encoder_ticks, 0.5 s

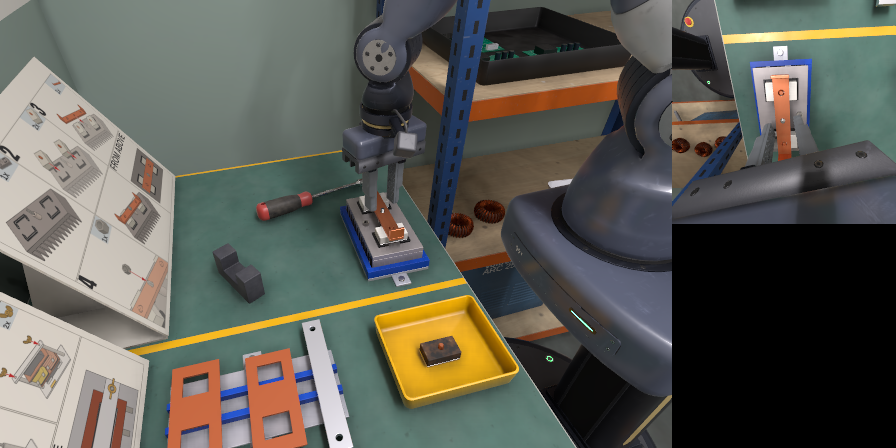R joints 38 32 117 1 31 40, 309 -194 87, 0 0 -100, 98 21 0, 30. Torso joints 535. Base. Camera 510 293 471, -19 -74 -64, -96 28 -3
2482,2414,3379,2054,2399,2497,30,535,0,0,2048

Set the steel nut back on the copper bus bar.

2457,2423,3346,2051,2425,1978,18,535,0,0,2048
